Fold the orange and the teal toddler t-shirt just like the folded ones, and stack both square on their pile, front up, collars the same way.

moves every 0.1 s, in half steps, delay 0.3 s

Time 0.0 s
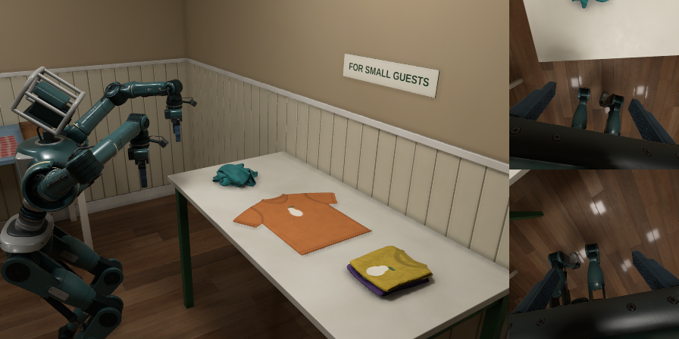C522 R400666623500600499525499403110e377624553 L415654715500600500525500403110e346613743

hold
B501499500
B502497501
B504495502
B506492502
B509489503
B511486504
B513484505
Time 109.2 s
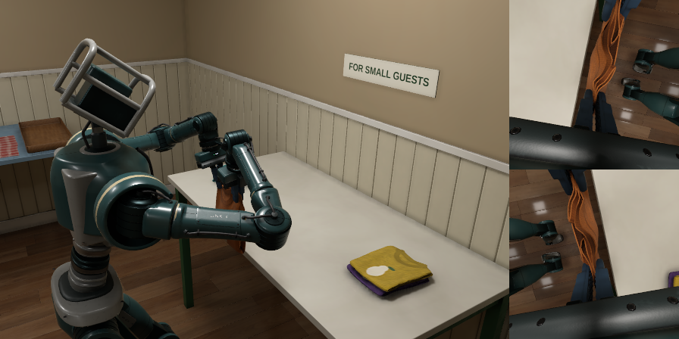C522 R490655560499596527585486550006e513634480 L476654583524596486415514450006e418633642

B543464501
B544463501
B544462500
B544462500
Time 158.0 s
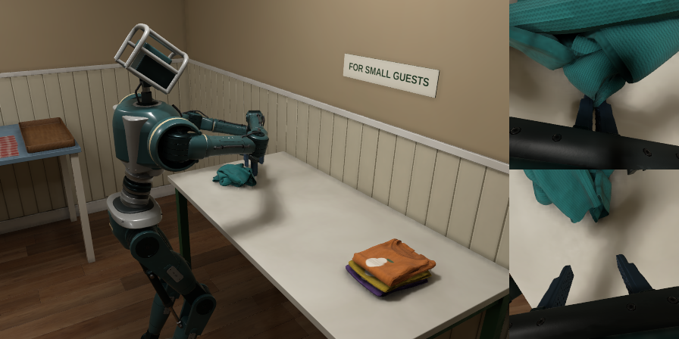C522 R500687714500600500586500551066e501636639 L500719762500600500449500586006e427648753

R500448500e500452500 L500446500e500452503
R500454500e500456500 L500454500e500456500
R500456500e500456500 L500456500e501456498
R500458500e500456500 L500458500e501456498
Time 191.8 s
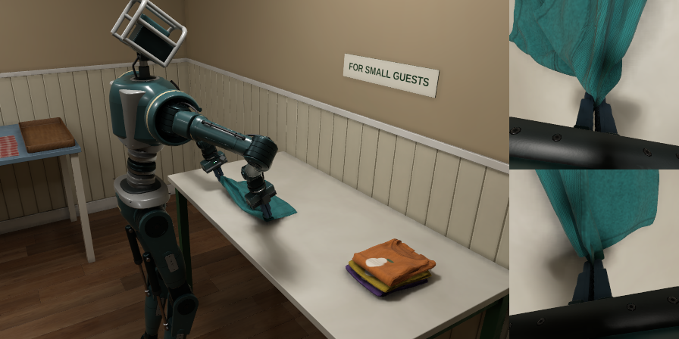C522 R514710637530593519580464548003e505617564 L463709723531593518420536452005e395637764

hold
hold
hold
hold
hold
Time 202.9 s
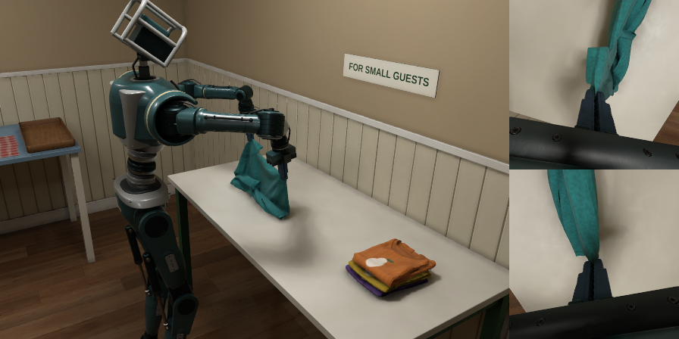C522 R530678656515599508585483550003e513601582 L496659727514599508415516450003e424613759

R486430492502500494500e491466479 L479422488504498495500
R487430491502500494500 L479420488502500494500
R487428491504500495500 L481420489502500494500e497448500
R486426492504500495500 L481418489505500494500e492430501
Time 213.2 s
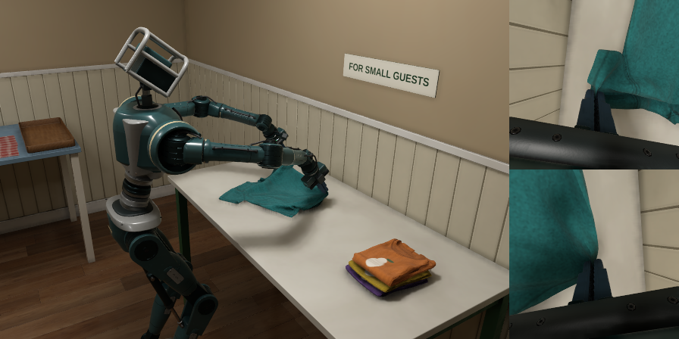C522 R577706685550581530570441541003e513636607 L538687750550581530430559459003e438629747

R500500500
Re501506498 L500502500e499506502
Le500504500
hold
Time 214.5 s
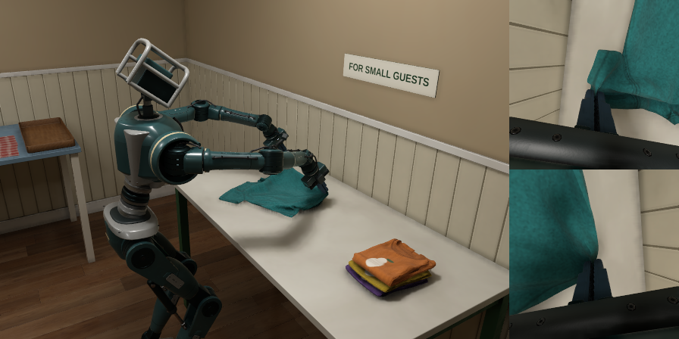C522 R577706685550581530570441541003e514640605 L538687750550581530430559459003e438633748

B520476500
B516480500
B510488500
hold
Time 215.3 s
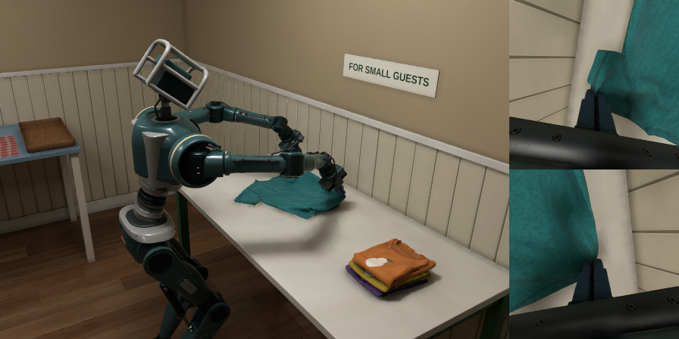C522 R594706679550581530570441541003e531640599 L556688744550581530430559459003e455633742

hold
hold
hold
R502504501500498500500 L504508501501498498500
R503508500500496500500 L508518503501496498500
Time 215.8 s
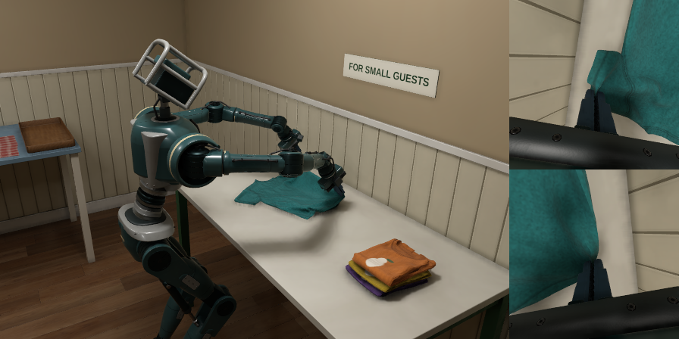C522 R593706679550581530570441541003e531640599 L555687744550581530430559459003e454634742

R504512501500494500500 L512528504501494498500
R507514500501494498500 L514532505501494498500
R506516502501492498500 L514534505502492497500
R506516502500492500500 L515536506502492497500
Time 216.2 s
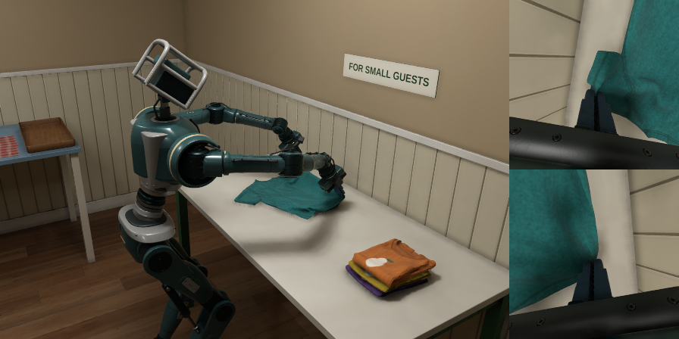C522 R594707679550581531569441543003e531641600 L556690745550581531431559457003e455635741

R506514502500492500500 L516536504502492497500
R504514501500492500500 L514534505501492498500
R504512501500494500500 L511528505501494498500
R504510501501496498500 L508520503501496498500
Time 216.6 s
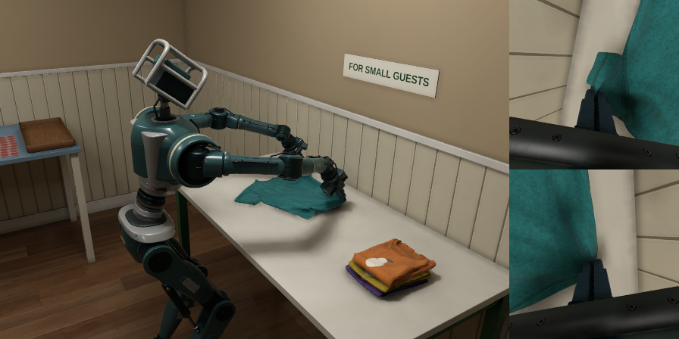C522 R595711679548581534566441546003e530643600 L559698746549580535435561454003e459640736

L504512501
hold
hold
hold
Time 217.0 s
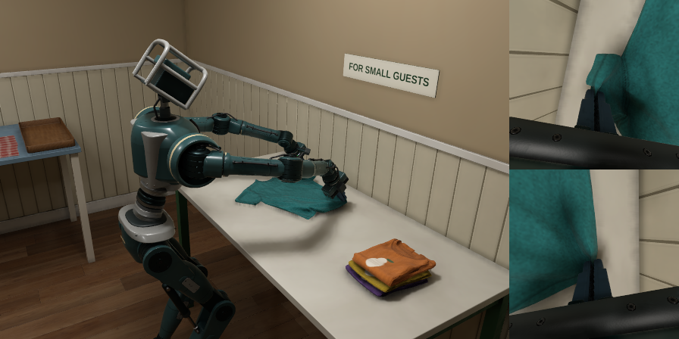C522 R596713679547581536564441549003e530645601 L562703747549579537438561452003e462644731

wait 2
R498500499498498503500 L494490495499500502500
R498498499496498505500 L485480489496500505500
R496498499495500506500 L474472481494500508500
R495498496493500507500 L467472474491500509500
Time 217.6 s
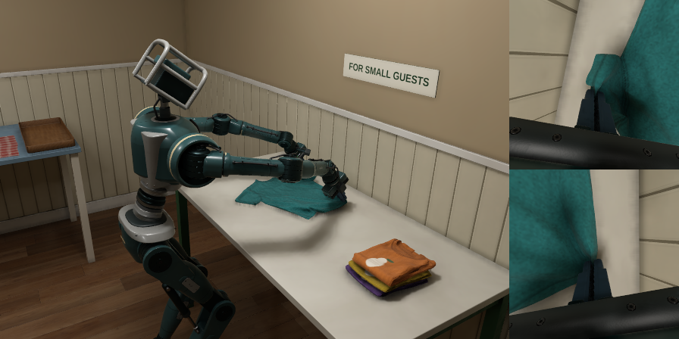C522 R596713679547581536564441549003e530646600 L562704746549579538437562452003e462645731

R495496496493500507500 L464476471490500510500e485470524
R494496495493500510500 L461482469491498513500
R492498494492500511500 L457488467491498513500
R492502494492500511500 L457496467491500513500
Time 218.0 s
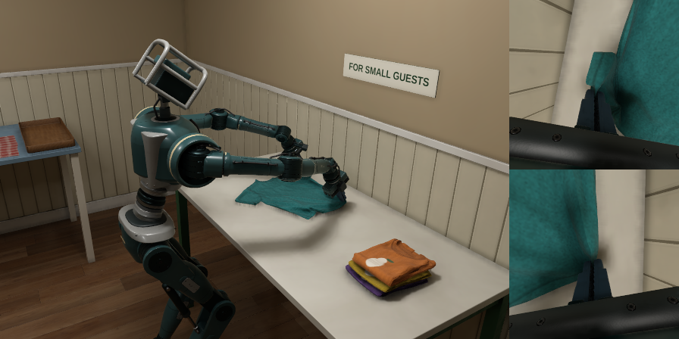C522 R595713679542585532567447552003e530645602 L556698742544583533434555449003e459640736

R494502495491500509500 L456504466489500515500
R492502494491500509500 L457514467489500515500
R492502494493500510500 L459524468489500512500
R494502495493498510500 L461530472489500512500
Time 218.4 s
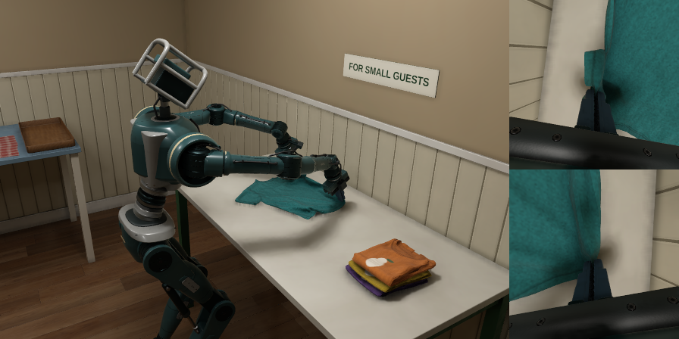C522 R594713677535590527571455554003e529644605 L546695735536589528429545446003e456636740

R494504495493498510500 L464536474492500511500e496506505
R492504494494500508500 L470540476492500511500e499510502
R494506495495500506500e497498510 L475544480492500511500
R495506496495500506500e495496514 L477546484491500513500
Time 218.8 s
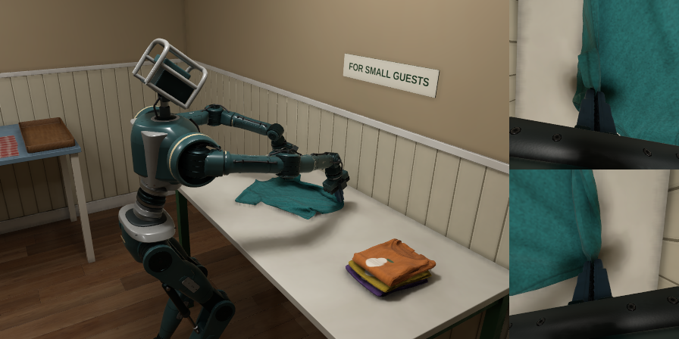C522 R592713676530593523573463557003e529645608 L538700728528594521426535443003e453637743

R497506498496500505500 L484540488492500511500
R497510498498500503500 L490534493494500508500
L496516495
R498500499499500502500
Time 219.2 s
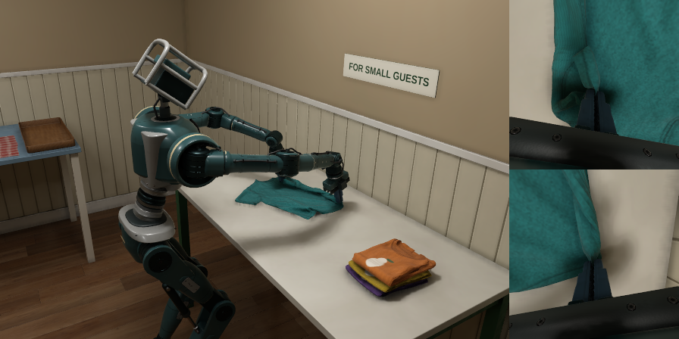C522 R591714675525595519575469558003e528645611 L533709724520597515423525441003e454640742

L498500499
hold
hold
R498500499500500500510 L498500499499500502510
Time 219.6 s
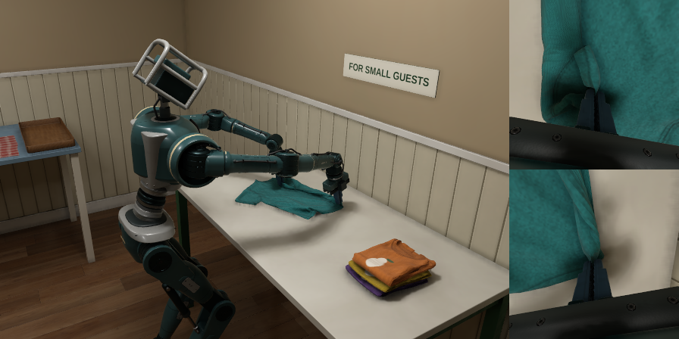C522 R591715675523596518576471558003e528645612 L531714723517598513422521441003e454643742

R497502498 L497502498498500503513
R496502495497500500500 L494502495498500503500
R496504495498500503508 L493502493498500503513
R494502495498500503500 L492504494495500504500
R494504495498500503505 L492504494495500504508
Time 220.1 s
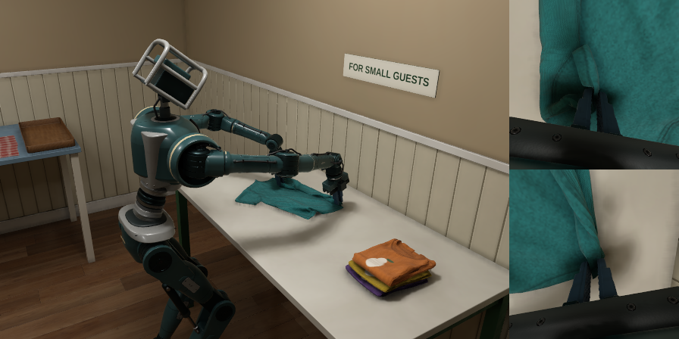C522 R590715675523596518576471558013e528645611 L531714723515598512422520440014e454643742

R495502496 L494502495496500505500
R496502499 L495502496
L497502498
hold
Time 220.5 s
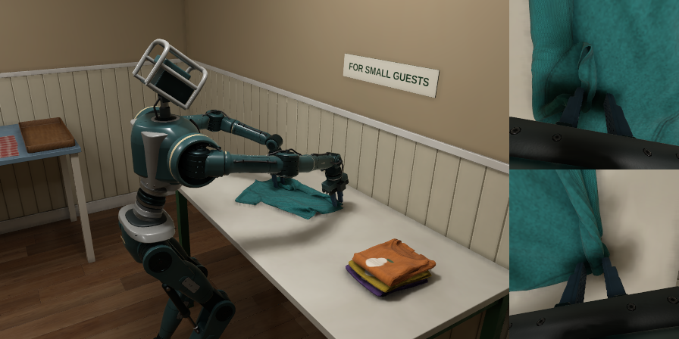C522 R589716674521596516576474559026e528645611 L529715721513599509422516440033e454644742

R500500500
hold
hold
R494502495498500503500 L494502495498498503500
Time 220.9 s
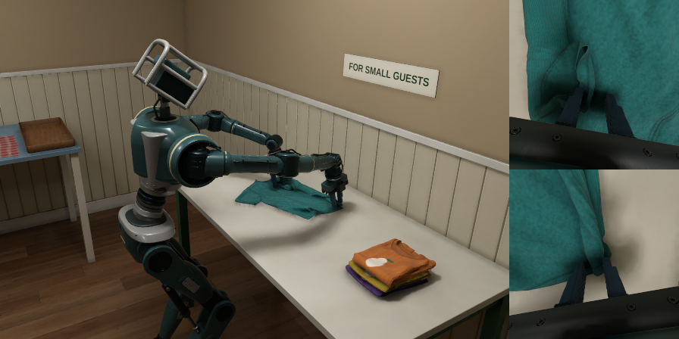C522 R589716673521597516576474559026e528645610 L528715721511599508421514440033e454644742

R485506489495500506500 L484506488495498506500
R479506485494500508500 L474508484494500508500
R475506480493500510500 L468506482494500508500
R475504480491500509500 L466504483495500506500
R474504481494500508500 L466502483496500505500
R474502481494500508500 L466502483496500505500
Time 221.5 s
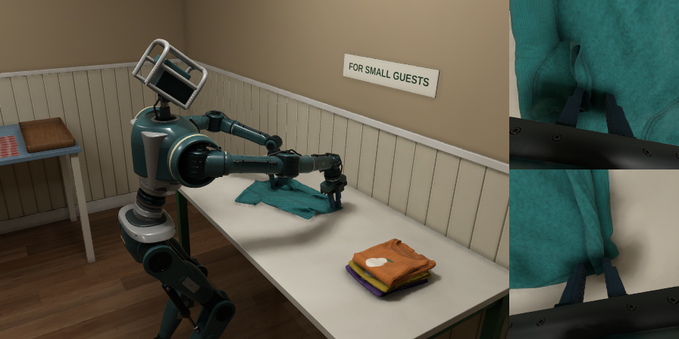C522 R586717672517598513577478560026e529645609 L525716719508600506421509439033e453645742

R475500480494500508500 L466500483496500505500
R474498481494500508500 L466500483496500505500
R475496480495500506500 L464500484496500505500
R477492481496500505500 L467498484
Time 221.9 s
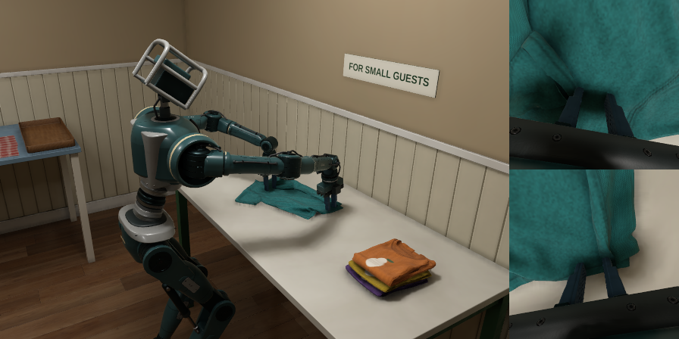C522 R581718668511599509578485560026e529645605 L519717715504600503421505439033e450645745

R481488482496500505504 L472492485499500502503
R483482483e504480478 L474484484
R484474484498500503503 L477476484e494480508
R486468485498500503500 L479470485
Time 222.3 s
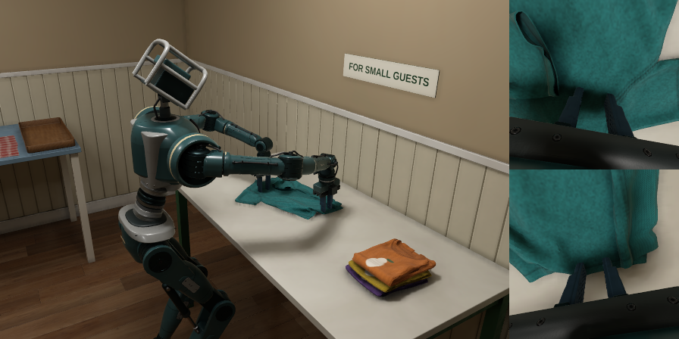C522 R575717663506600505579492561026e530643600 L510716711501600501421501439033e447645748

R487468483498500503500 L479470485
R486470482 L479474485
R486472482499500502505 L479476485499500502504
R484474481498500503500 L477476484
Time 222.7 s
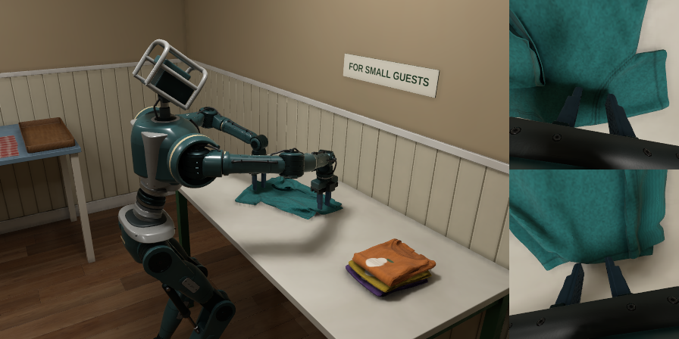C522 R572713660504600503579495561033e531639595 L505712708500600501421501439036e445642750

R483474483 L477476481500500500505
R484474481 L478476479
R484476481499500502505 L478478479
R484476481 L478478482
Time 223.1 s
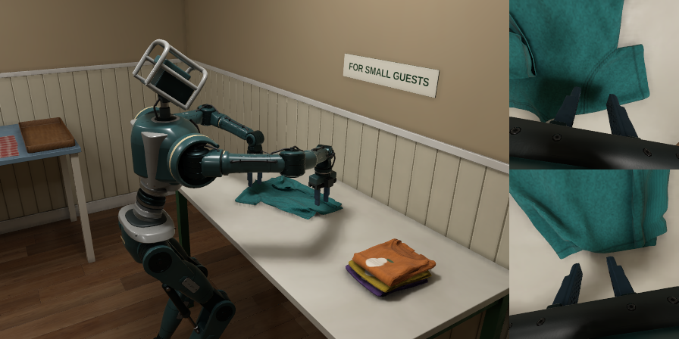C522 R568705655502600502579497561038e531636590 L500706704500600500421500439040e444639752

R484476481499498502500 L478478482
R486480482 L482482484
R489486487499500502500 L487488488500500500503
R494492495
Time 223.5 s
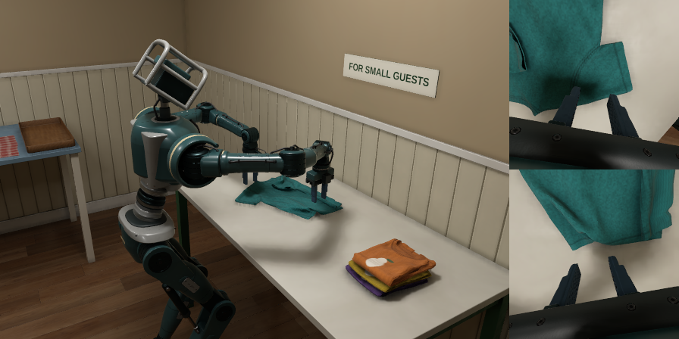C522 R565701652501600501579498561043e531633584 L495702700500600500421500439042e443637753

hold
L500500500
hold
hold
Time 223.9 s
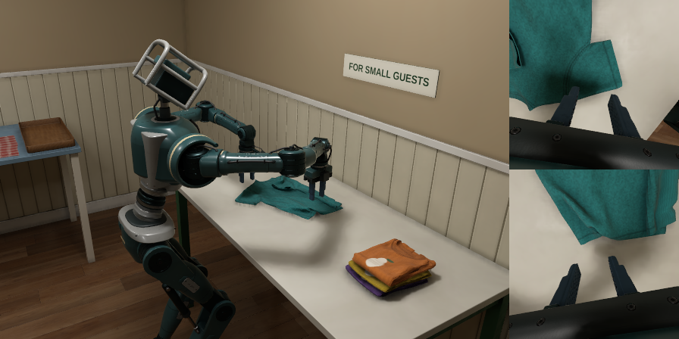C522 R562697648500600500579499561043e530631581 L492698697500600500421501439045e443636753

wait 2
R494512505500494500497 L497512488500500500497
R485526511500486500492e501500508 L492524477500500500495
R477540515500478500500e501508508 L490536473
R476550517500472500496 L487546473
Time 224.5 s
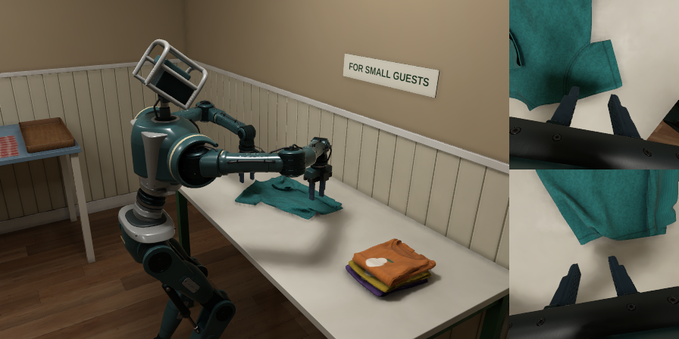C522 R562697649500600500579500562043e530631581 L492698697500600500421501439044e443636753

R481558513500474500500 L486550478
R486558509500478500500 L489550487500500500496
R491550506500484500500 L492542494e502514497
R495538504500490500500 L497532498e501510498
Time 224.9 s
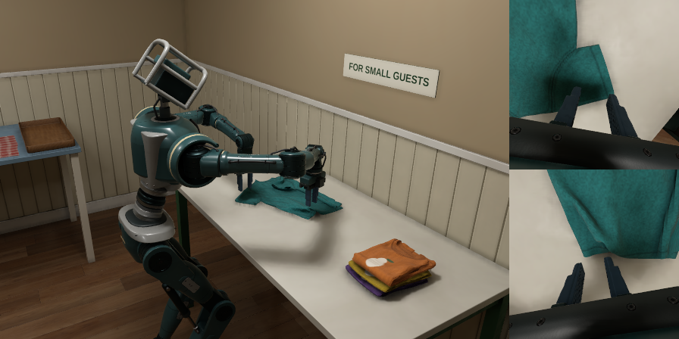C522 R557706652500600500567500575031e531634583 L489707691500600500421500439040e445640751

R499520502500494500500 L500516500
hold
hold
hold
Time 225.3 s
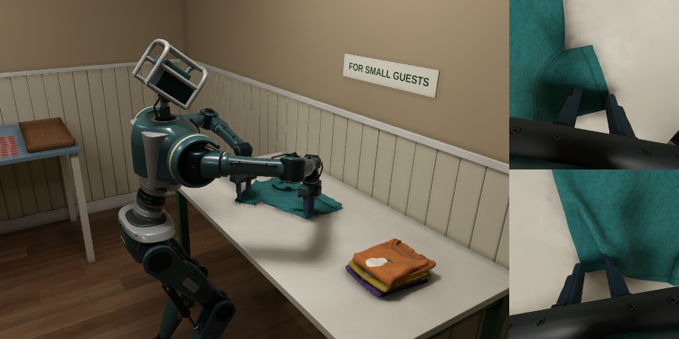C522 R555716653500600500558500581031e531639585 L488715690500600500421500439036e446644749

L500500500
hold
R500504500 L500504500
R499510502 L500510500
R499514502 L500514500
R500514503 L500512500
R500512503 L500512500
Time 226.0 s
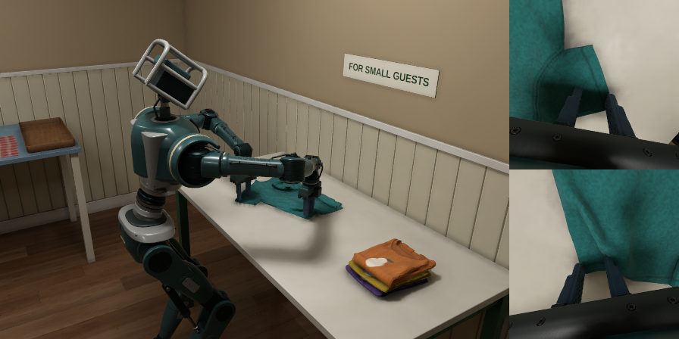C522 R556717653500600500558500582031e531640585 L488716690500600500421500439036e446645749

R498510503500500500497 L500512500
R499508502
hold
hold
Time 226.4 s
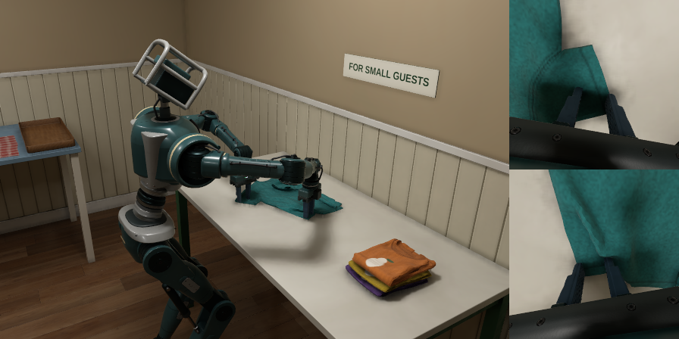C522 R556719653500600500558500582031e531641586 L488718690500600500421500439036e446646749

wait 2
R498506499499500502496 L500504503500500500493
R498506499499500502490 L504504505500500500490
R498506499499500502490 L505504504
R497506498499500502497 L505504504500500500492
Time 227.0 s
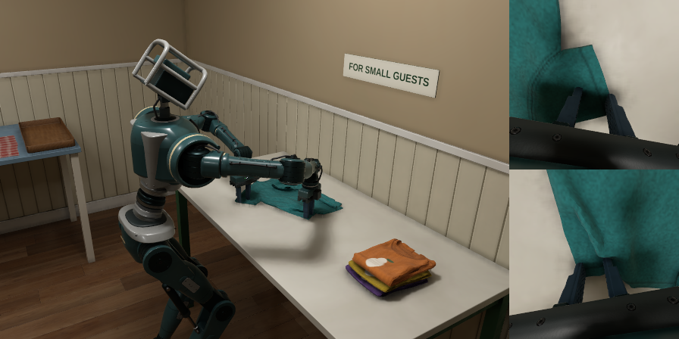C522 R556720654500600500558499582028e531641587 L488719690500600500421500439036e446646749

L505504504
R498506496499500502496 L504504505500500500496
L504504505
R498506496497500500497 L504504505500500500495
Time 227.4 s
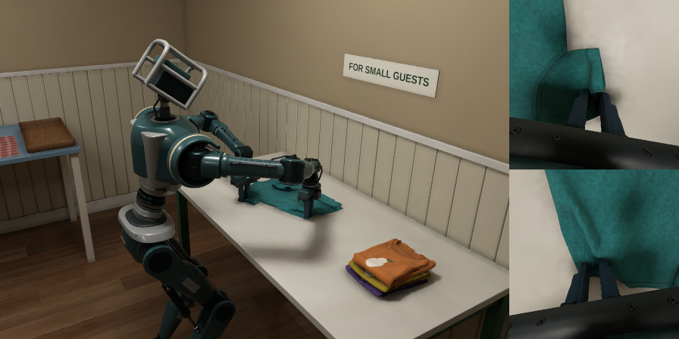C522 R555720654500600501558499582016e531641586 L489719690500600500421500439018e446646749

L506504505
R495506496499500502497 L506504505500500500497
L505504506
R498506496 L504504505
